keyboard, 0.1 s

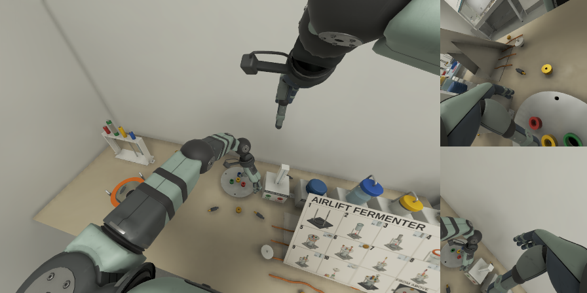R 133 204 300, 0 100 0, 27 0 96, 81, tips 13 -10 103, 18 89 104, 3 90 105, -11 90 102. L 129 654 375, -10 99 10, -69 -14 71, 81, tips 12 10 103, 20 -89 104, 6 -89 105, -8 -34 55. Base. Camera 717, 0 73 68, 100 0 0

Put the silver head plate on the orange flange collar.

L> f1 x8 thumb 0 -1 0
